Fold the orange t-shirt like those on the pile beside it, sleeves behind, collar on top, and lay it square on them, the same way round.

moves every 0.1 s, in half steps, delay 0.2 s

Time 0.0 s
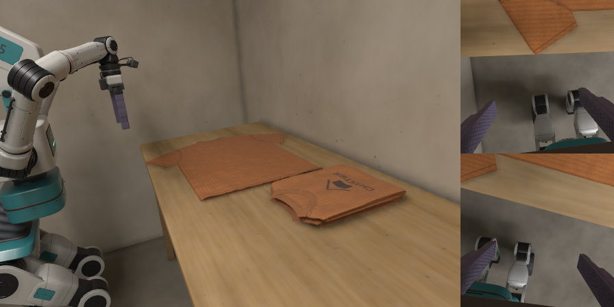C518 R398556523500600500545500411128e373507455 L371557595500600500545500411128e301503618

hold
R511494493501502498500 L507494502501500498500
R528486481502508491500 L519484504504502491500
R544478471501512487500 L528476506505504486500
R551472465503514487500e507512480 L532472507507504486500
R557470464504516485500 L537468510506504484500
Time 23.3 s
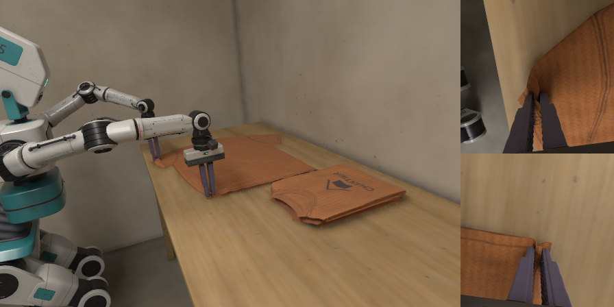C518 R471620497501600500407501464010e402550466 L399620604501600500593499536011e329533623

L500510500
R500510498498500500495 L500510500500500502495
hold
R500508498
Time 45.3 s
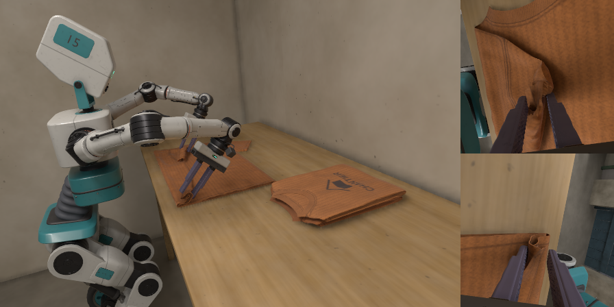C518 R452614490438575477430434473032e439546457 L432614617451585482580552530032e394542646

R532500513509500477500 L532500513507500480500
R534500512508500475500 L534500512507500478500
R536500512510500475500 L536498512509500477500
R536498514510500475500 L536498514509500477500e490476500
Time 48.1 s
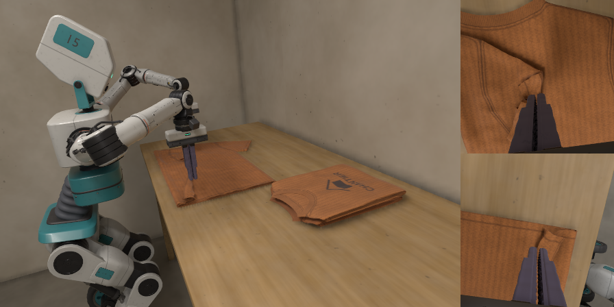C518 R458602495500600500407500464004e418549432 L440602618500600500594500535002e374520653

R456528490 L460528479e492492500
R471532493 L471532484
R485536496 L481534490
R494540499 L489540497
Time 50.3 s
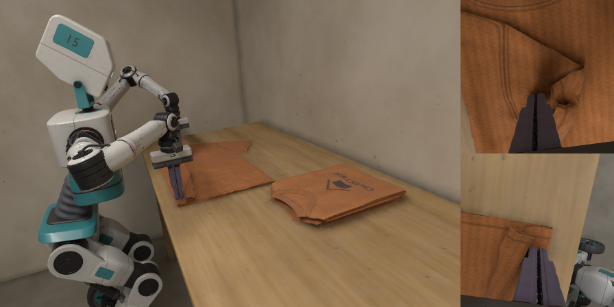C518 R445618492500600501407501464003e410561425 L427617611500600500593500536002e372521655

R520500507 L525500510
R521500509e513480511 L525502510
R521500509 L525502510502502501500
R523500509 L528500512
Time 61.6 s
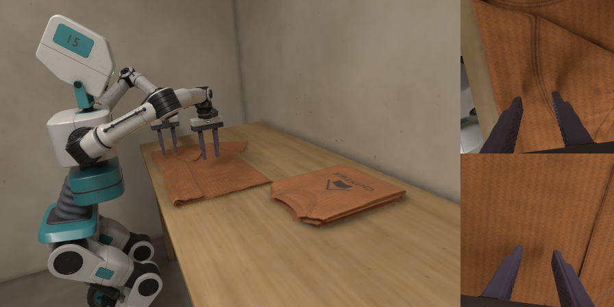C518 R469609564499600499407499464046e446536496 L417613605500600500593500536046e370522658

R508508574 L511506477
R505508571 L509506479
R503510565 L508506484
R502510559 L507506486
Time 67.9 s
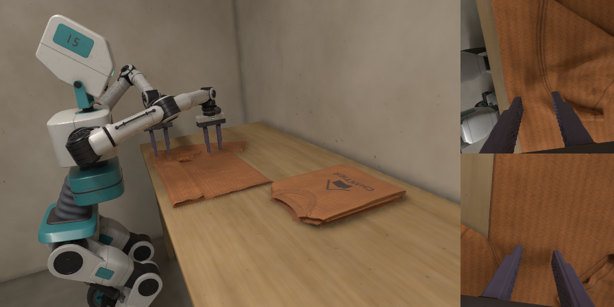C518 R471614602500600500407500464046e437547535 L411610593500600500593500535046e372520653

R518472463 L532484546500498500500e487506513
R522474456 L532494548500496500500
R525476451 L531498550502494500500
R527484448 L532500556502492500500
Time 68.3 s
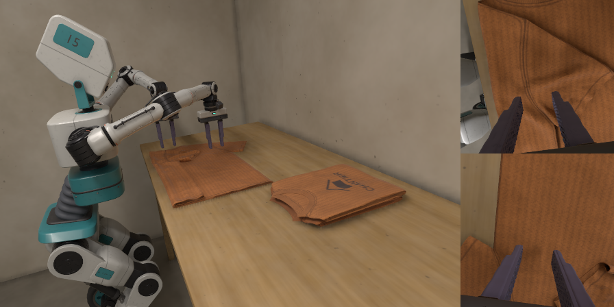C518 R474607595500600500407500464046e439544530 L418603603499600499593501536046e369521657

R525490451 L533502560500492500500
R526496453498498500500 L533502562500494500500
R524498455498496500500 L534500566502494500500
R527500457500494500500 L537500567502494500500
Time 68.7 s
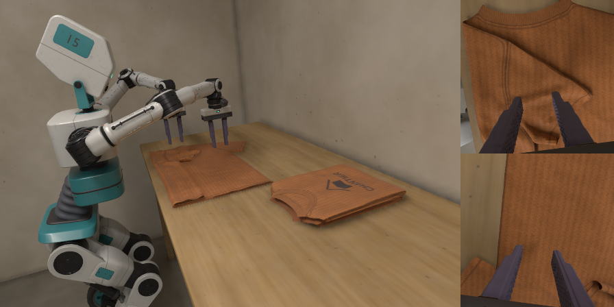C518 R480603584500600500407500464046e443541520 L425603615499600499591501541046e367524661

R527502457500494500500 L537500567500494500500e499510506
R527502457500494500500 L537502567500492500500
R527502457500492500500 L537500567502492500500
R528502456500492500500 L538500565502494500500
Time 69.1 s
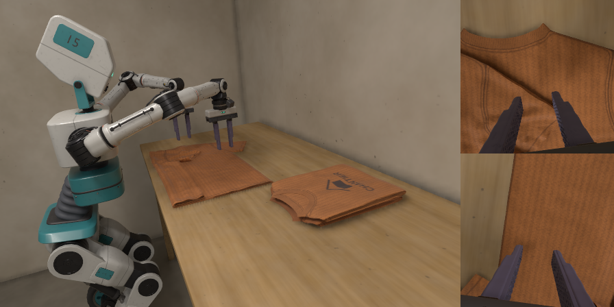C518 R486604575500600500408500460046e445541513 L433603630499600499589501545046e367527664

R529506458498494500500 L540500562501494498500
R529506458498494500500 L539500560502494500500
R527506458500494500500 L540500556502494500500
R527508458500494500500 L541500550502494500500
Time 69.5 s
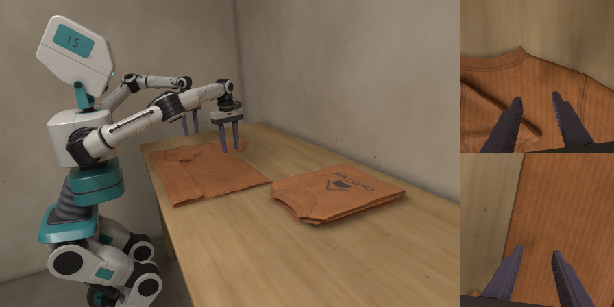C518 R491604566500600500410500456046e447542506 L440603642499600499587501549046e369531664

R527508460500494500500 L540502546500494500500
R528508462500494500500 L541504543500496498500
R528510464500494500500e504502491 L540508540
R528512464500494500500 L541516535
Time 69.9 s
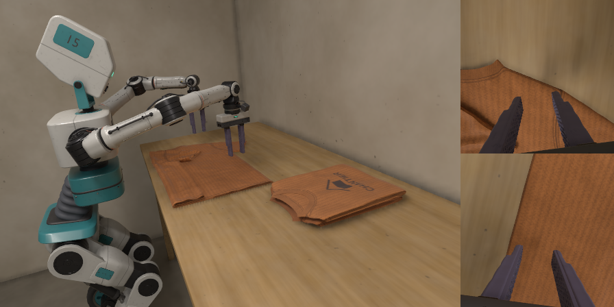C518 R498606556500600500413500451046e448543501 L450603655499600499584502554046e375534662

R526512465500494500500 L541522533502500500500
R525514465498496500500 L540524529
R522512470498496500500 L535522526
R514506482 L523514517
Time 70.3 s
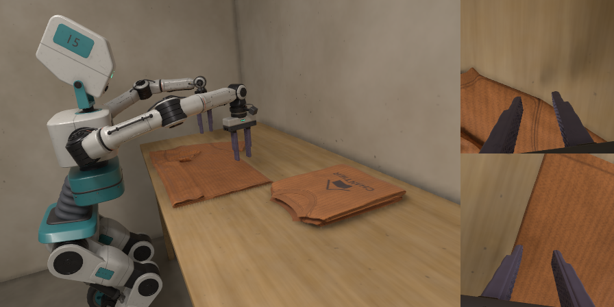C518 R503608550500600500415500448046e449545498 L458606662499600499584501554046e383540658

hold
R500500500
hold
B501500499
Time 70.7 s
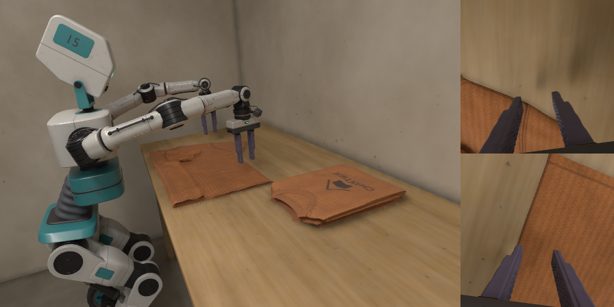C518 R506610546499600500416499446046e449546498 L463609665499600499584501554046e389544653

B506500489
B516500472
R503502497 L503502497 B525499455
R503504495 B531498446
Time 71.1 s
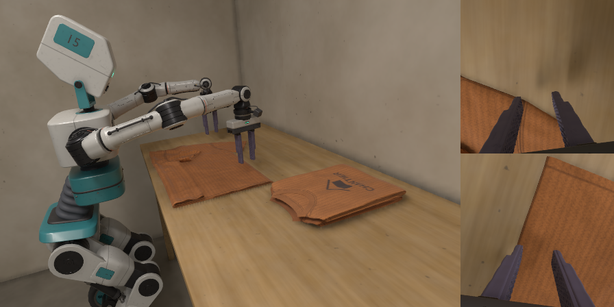C518 R507609543500600499415500448046e449546497 L467609663500600499585501552046e391544653

B531498447
B525499456
R499498502 B515500472
hold
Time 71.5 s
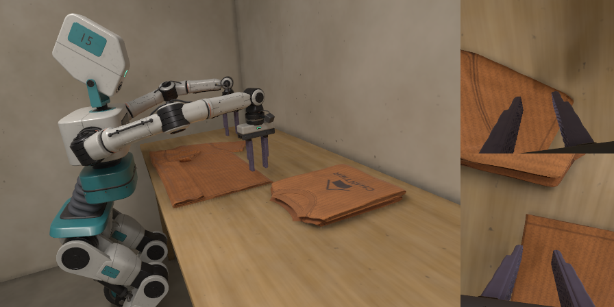C518 R518610520500600500408499462046e452546484 L496609645499600500592501538046e418544648

R499496504 L497498503
R499498504
hold
hold
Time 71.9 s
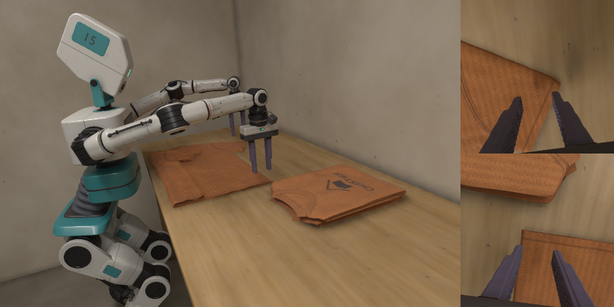C518 R519609516500600500406499465046e453546481 L501609642499600500594501535046e427544645

hold
hold
R501508498500500500496 L501508504500500500496
R505516495 L504518509
R505522495 L505524511
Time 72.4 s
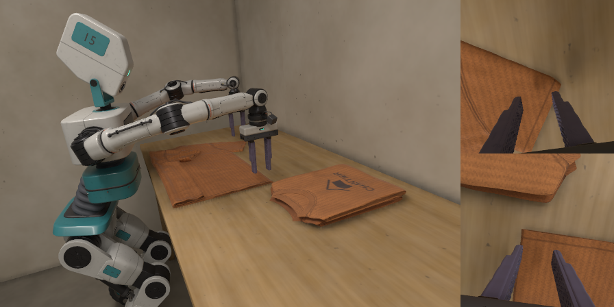C518 R519610516500600500406499465046e453546481 L501609642499600500594501535046e426544646

R505524495 L502526508500500498500
R503524497501500498500 L501524504
R500522500 L500524502
R498522500500500500500 L500524500
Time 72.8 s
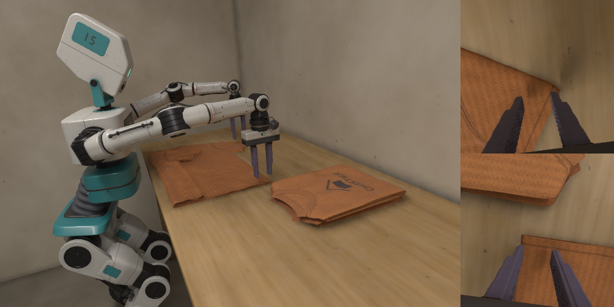C518 R520615515500600500406499465042e453548481 L501614644500600500594500535042e426546647

R500520500 L500522500
L500514500
hold
hold
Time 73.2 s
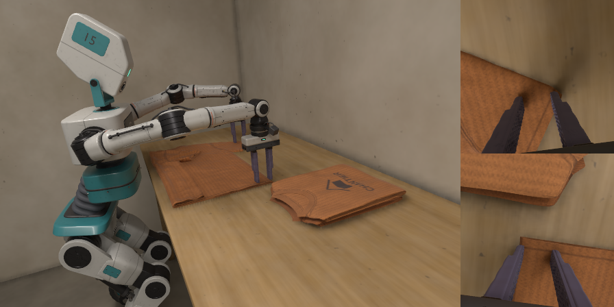C518 R520619515500600500406500465042e454550479 L501619644500600500594500535042e426548648

R500500500
hold
R500502500 L500500500
R500504500 L500504500
R500506500 L500506500
R500506500 L500508500
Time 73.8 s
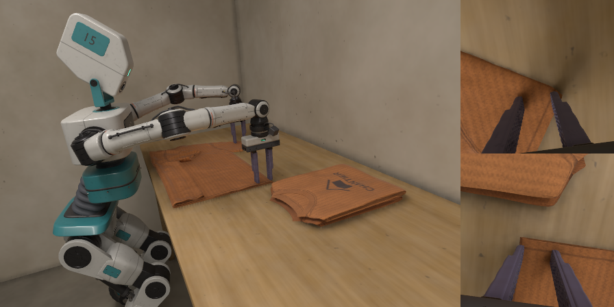C518 R520619515500600500406500465042e454550479 L502619644500600500594500535042e426549648

R500506500 L500506500
R500508500 L500506500
R500508500 L500508500
hold
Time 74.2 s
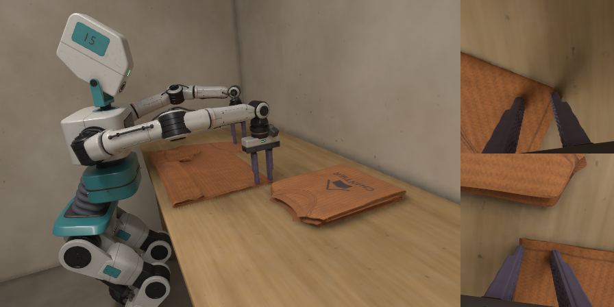C518 R520620515500600500406500465042e454551479 L502620644500600500594500535042e426549648

R500508500500500500497 L500508500500500502496
R498508499 L498508499
R498508499500500500493 L496508499500500500493
R495508497 L496508499
R495508497500500502490 L496508499500500502496
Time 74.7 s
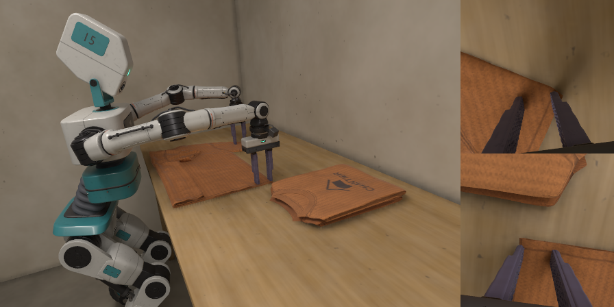C518 R520620515500600500406500465041e454551479 L502620644500600500593500536042e427549648

R498510499 L496508499
R498510499500500500496 L496508499500500500497
R495508497 L493508498
R495508497500500500497 L493508498500500502496
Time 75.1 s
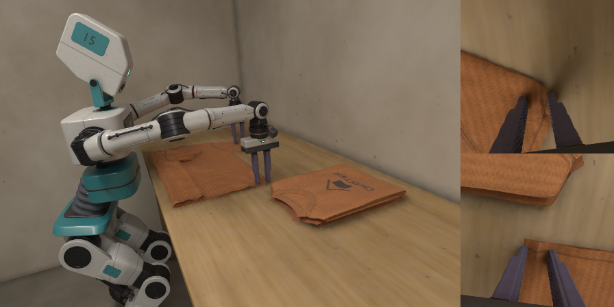C518 R519620514500600500406500465031e454551478 L501620643500600500593500536031e426549649

R495510497
R496510499500500500496 L496510499500502502496
R495510497 L493510498
R495510497498500500497 L495510497500500502497
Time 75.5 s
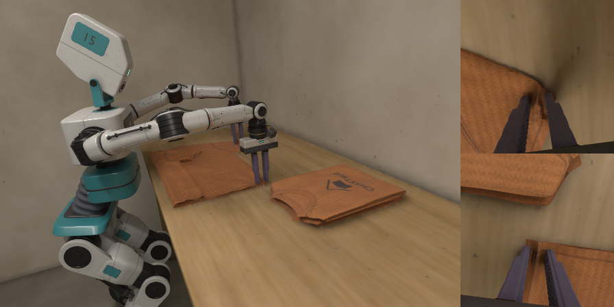C518 R518620514500600500406501465024e453550476 L500620643501600500593500536024e425548650

L496510499
R496510499500500502496 L496510499500500500496
R493510498 L493510498
R493510498500500502494 L493510498500500502493
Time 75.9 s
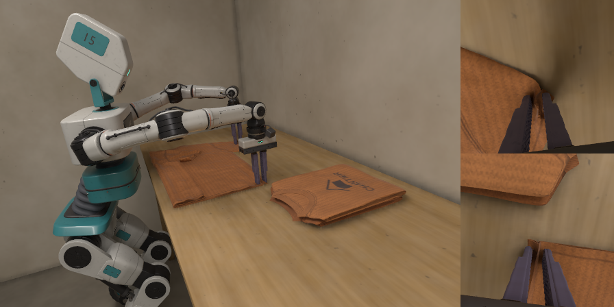C518 R517620514501600500406501465017e453550475 L499620643500600500594500535017e424548651

R491510496498500500494 L491510496500500502493
L491510498
R495510497
R498510499500500502500
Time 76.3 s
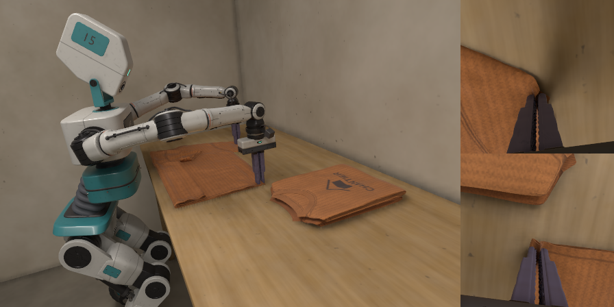C518 R516620513501600500406501465006e452550473 L498620642501600500593499536005e423547652

R498510499
hold
hold
R498510499499500502500 L498510499499500504500
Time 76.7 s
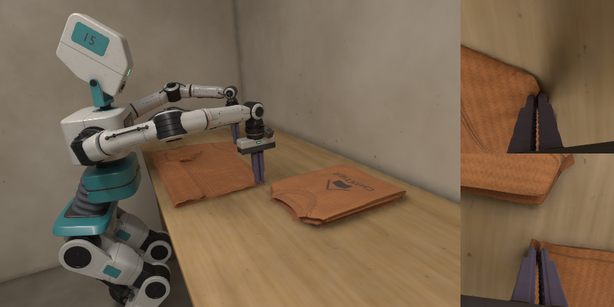C518 R516620513501600500406501465006e452550473 L497620642501600500593499536005e423546653

R498508499499500504500 L498508499499500506500
R498504499 L496496499
R496498499500500500500 L496480499
R495490497501500496500 L495462497
R495482497 L493452498
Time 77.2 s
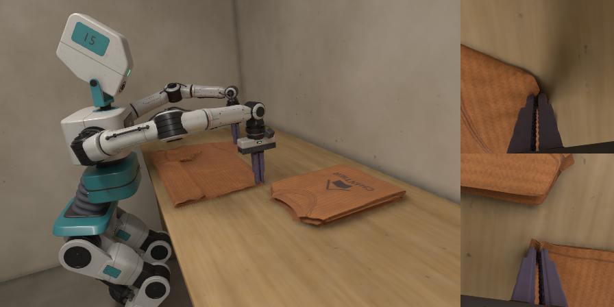C518 R516620513499600500406500465006e452550473 L497620642499600500593501536005e424547652

R496480499501500496500 L489450497
R496482501503500495500 L485448496
R493484498503500495500 L479448491
R491486496502500493500 L472448488
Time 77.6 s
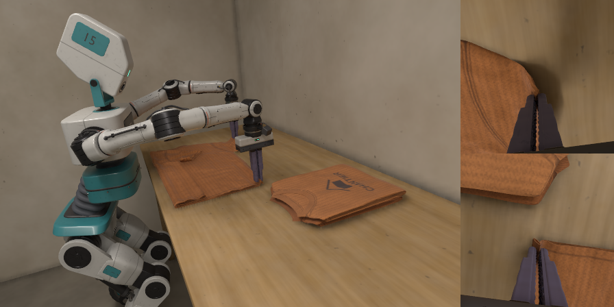C518 R515618513502600501406502465005e451548470 L496612642499600500593501536005e422543652

R491486496502498493500 L464450486
R488488495502500493500 L459452485
R486488495502500493500 L453456483
R484490494502500493500 L448460480e462470522
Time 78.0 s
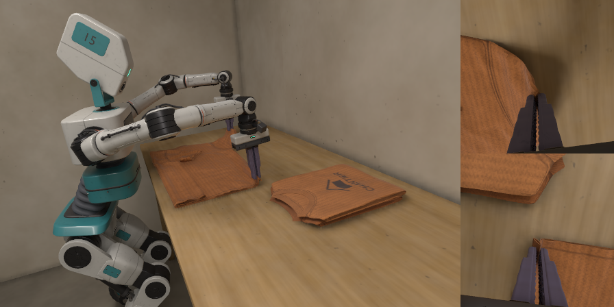C518 R513614512507600503407508464005e448546465 L490599639499600500593501536005e417536655

R484492494503500495500 L445466478e462472522
R484492494503500495500 L445472478e462478522
R485494496503500495500 L446478480
R484496494503500495500 L446484482
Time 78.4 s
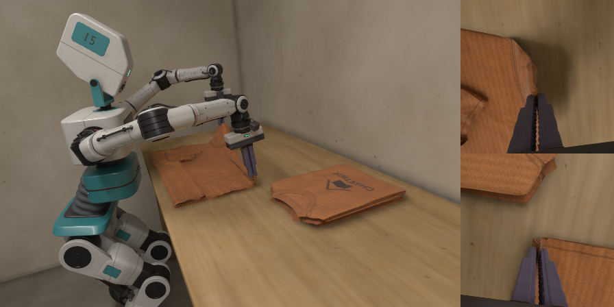C518 R510612511512599504407512465005e445544458 L480591636499600500593501536005e409530660

R486498495501500496500 L453490483
R486498495501500496500 L459494483
R489500497501500496500 L464496486
R493500496 L470496489
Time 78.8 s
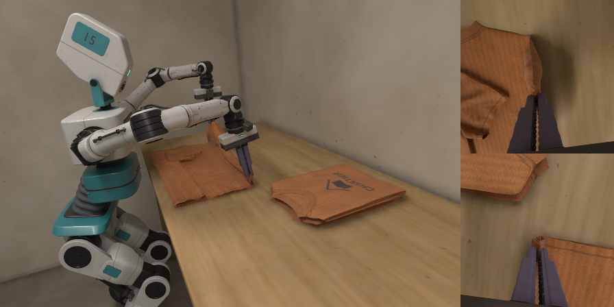C518 R506610510516599506408517465005e442543453 L467587631499600500593501536005e401527665

R495500497 L484500494
R498500499500500500500 L495502497
hold
hold
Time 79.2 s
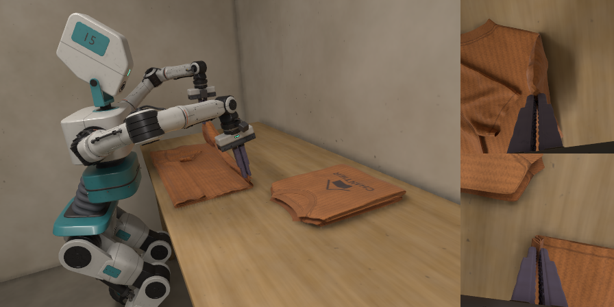C518 R504610509518598507408519465005e440543450 L461586629499600500593501536005e398527667

hold
hold
hold
hold
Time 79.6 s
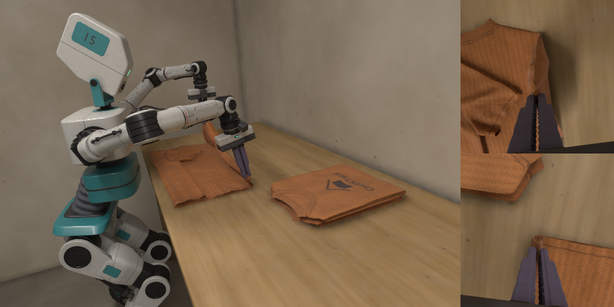C518 R504610509518598507408519465005e440543450 L461586628499600500593501536005e398527667

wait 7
R500502500
Re500494498 Le498492500
Re500488498 Le499486502
Re500484498 L500502500e499484504
Re501484498 Le501484506
R500502500e501482498 Le501480506
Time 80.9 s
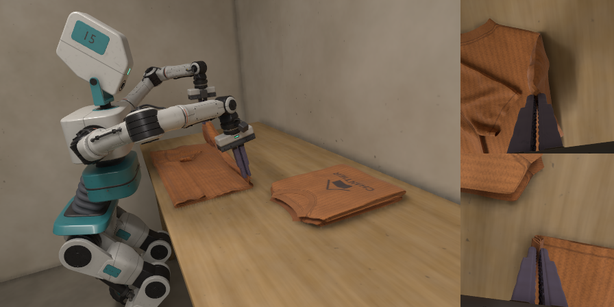C518 R504610509518598507408519465005e440542450 L461586628499600500593501536005e398525667

Re503478497 Le501476506
Re503476497 Le502474508
Re503474497 Le504472507
R500502500e504474499 Le504474507
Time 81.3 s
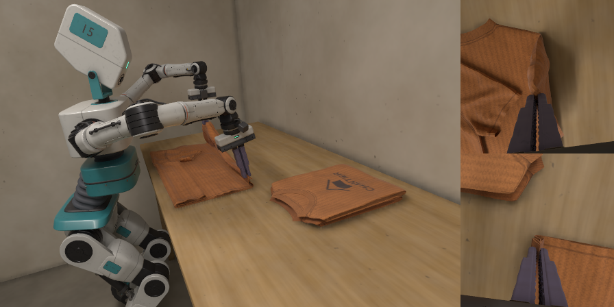C518 R504611509518598507408519465005e441538450 L461587629499600500593501536005e398521668

Re504474499 Le503474505
Re504474499 L500500500e503474505
Re504476499 Le503474505
Re504478499 Le503478503
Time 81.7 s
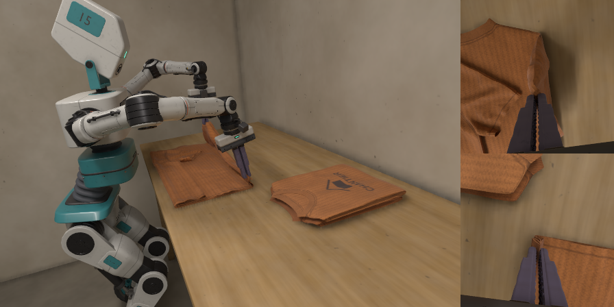C518 R504611509518598507408519465005e442532450 L461587629499600500593501536005e399515670

R500500500e502482500 L500500500e503482503
Re502486500 Le502484501
Re500488500 L500498500e502486501
R500498500 Le500492502
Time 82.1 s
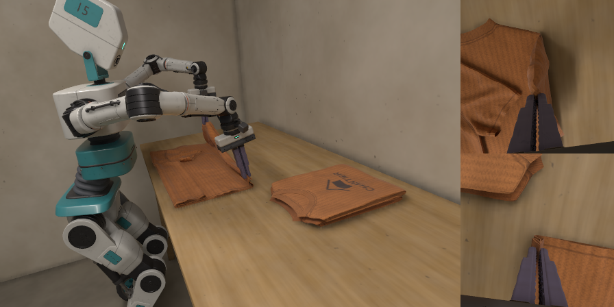C518 R504611509518598507408519465005e443528450 L461586629499600500593501536005e400510670

hold
hold
hold
hold
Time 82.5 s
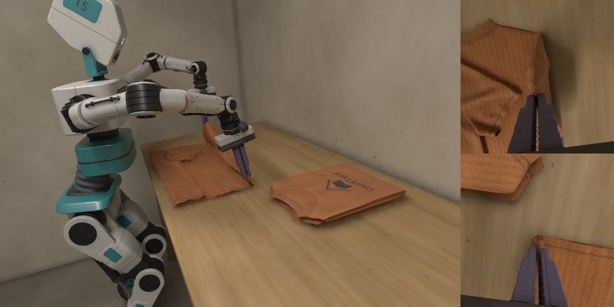C518 R504611509518598507408519465005e443526451 L461587629499600500593501536005e401508671

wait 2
R499500496 L501498498500502500500 B500500501
B500500503
R499500494 L503500495 B500500505
R498498492500502500500 L505500495 B500500507
R497500488 L506500492500502500500 B500500509
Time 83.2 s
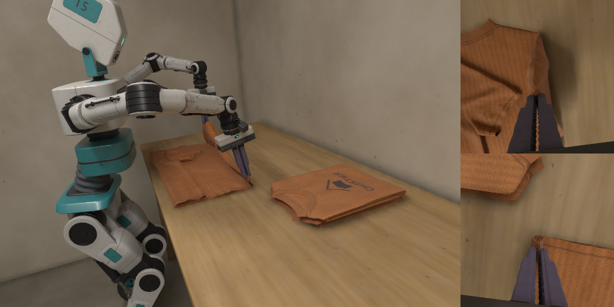C518 R504611509518598507408519465005e443526451 L461586629499600500594501535005e400508671

R497500486500504500500 L508500490500504500500 B500500512
R496500483 L509500487500504500500 B500500514
R492500477500504500500 L511500485500504500500 B500500515
R491500471500506500500 L514500480500506500500 B500500516
